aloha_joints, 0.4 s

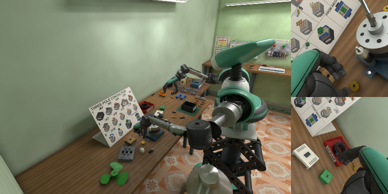R joints 59 54 -39 122 59 -85 31, 493 -170 1008, 1 0 -100, 94 34 0, 88, tips 15 -5 125, 24 98 125, 7 98 126, -10 40 66, -21 39 59. L joints 99 73 -107 102 87 -40 -4, 530 301 874, 0 5 -100, -84 54 3, 21, tips 15 -29 125, 24 -65 126, 6 -65 125, -10 -41 66, -22 -39 59. Torso joints 243. Base. Camera 112 1028 1578, 42 -79 -44, -89 -45 -4
[1.730, 1.270, -1.861, 1.783, 1.523, -0.695, -0.068, 0.22, 0.015, -0.029, 0.125, 0.024, -0.065, 0.126, 0.006, -0.065, 0.125, -0.010, -0.041, 0.066, -0.022, -0.039, 0.059, 1.024, 0.946, -0.681, 2.125, 1.031, -1.478, 0.548, 0.92, 0.015, -0.005, 0.125, 0.024, 0.098, 0.125, 0.007, 0.098, 0.126, -0.010, 0.040, 0.066, -0.021, 0.039, 0.059, 0.243, 0.000, 0.000, 0.000]

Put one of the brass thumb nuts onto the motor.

[1.709, 1.237, -1.963, 1.749, 1.491, -0.562, -0.055, 0.31, 0.015, -0.024, 0.125, 0.024, -0.070, 0.126, 0.006, -0.069, 0.125, -0.010, -0.041, 0.065, -0.021, -0.039, 0.059, 1.029, 0.946, -0.678, 2.127, 1.034, -1.483, 0.549, 0.92, 0.015, -0.005, 0.125, 0.024, 0.098, 0.125, 0.007, 0.098, 0.126, -0.010, 0.040, 0.066, -0.021, 0.040, 0.059, 0.241, 0.000, 0.000, 0.000]
